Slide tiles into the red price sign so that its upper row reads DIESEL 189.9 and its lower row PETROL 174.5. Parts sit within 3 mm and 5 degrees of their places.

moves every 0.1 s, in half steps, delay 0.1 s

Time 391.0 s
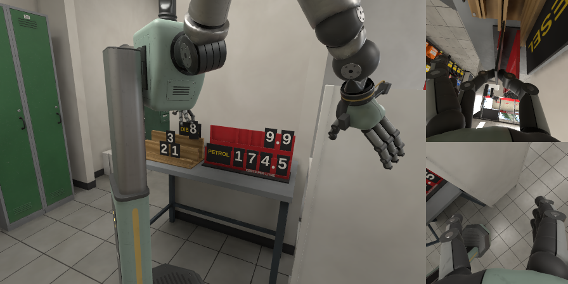C516 R592536384546581536549510413126t500425645i523574647m500574647r477574647e507420360 L473566597554577466546507589000t500509644i523412640m500494646r477416643e376471588

L592470468490500477500i500503501r500501500
L592466468492500478500i500502501
L590466467492500484500i500502501r500502501
L593466466494500488500i500504502r500503501
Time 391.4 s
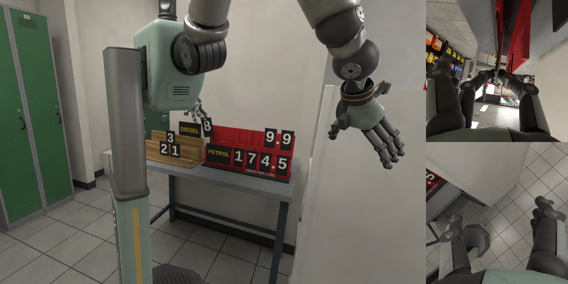C516 R592536384546581536549510413126t500425645i523574647m500574647r477574647e507420360 L494559590565565461547506588000t500509644i523417643m500494646r477418643e381477592

L593466466497500490500
L593464463499500492500
L590462464r500502501
L589462461500498500500
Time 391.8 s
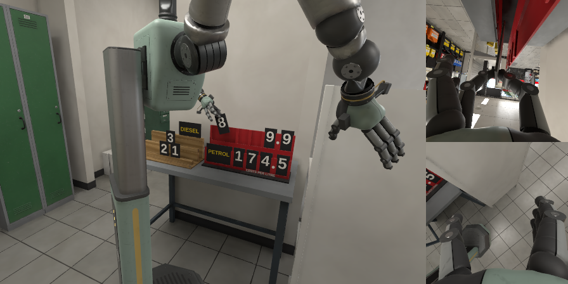C516 R592536384546581536549510413126t500425645i523574647m500574647r477574647e507420360 L515551582569560459548505588000t500509644i523420644m500494646r477421644e392482599

L588462463501498506500
L591460462504500508500
L590460464504500508500
L591462465505500507500
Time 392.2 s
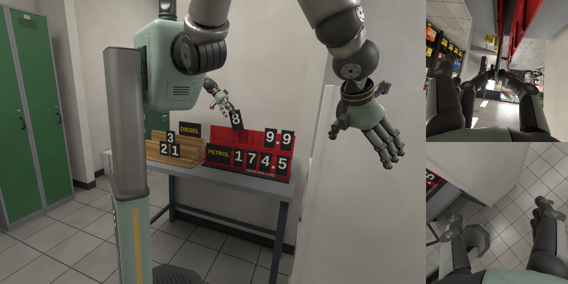C516 R592536384546581536549510413126t500425645i523574647m500574647r477574647e507420360 L535543574566564460547506588000t500509644i523420645m500494646r477422645e409487606

L588468473e604500513
L583474482
L568486495
L554496502
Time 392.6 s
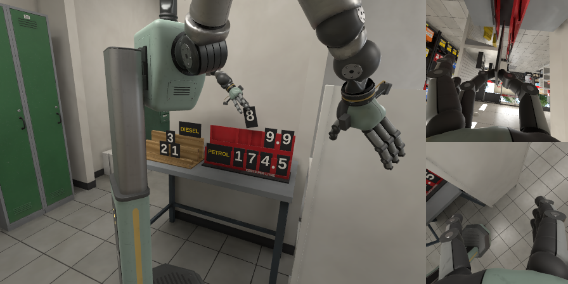C516 R592536384546581536549510413126t500425645i523574647m500574647r477574647e506420360 L554537569564566461547506588000t500509644i523420645m500494646r477422645e431488608

L533506510
L517508514
L505506509
hold
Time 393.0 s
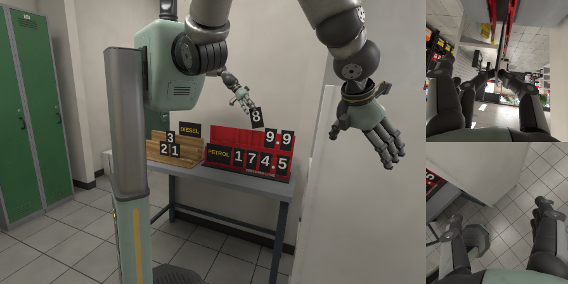C516 R592536384546581536549510413126t500425645i523574647m500574647r477574647e506420360 L562538571564566461547506588000t500509644i523420645m500494646r477422645e440489608

hold
hold
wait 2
L496498502
hold
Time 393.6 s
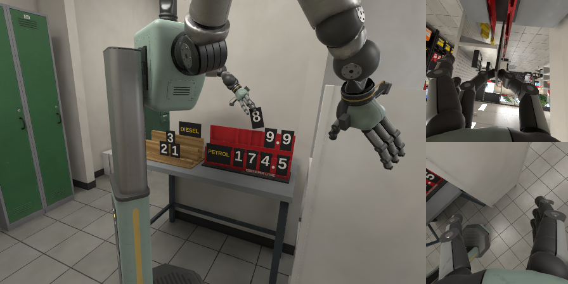C516 R592536384546581536549510413126t500425645i523574647m500574647r477574647e506420360 L562539571565566461547506588000t500509644i523420645m500494646r477422645e440490608

hold
hold
L501510506497502500500
L504522511496502499500
L504522514
